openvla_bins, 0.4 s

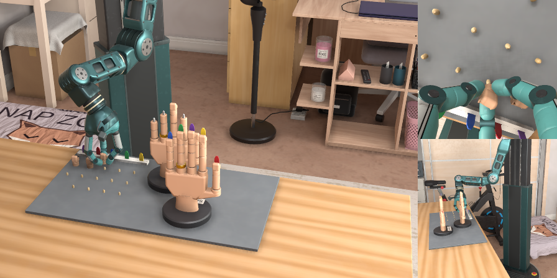R -291 56 1774, -1 88 48, -94 -16 29, 11, tips 0 -12 151, 13 7 151, -12 7 150. Base. Camera 1792, 1 -88 -48

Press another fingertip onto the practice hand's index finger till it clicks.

154 92 91 128 128 128 0 128 128 128 128 128 128 128 128 128 128 128 128
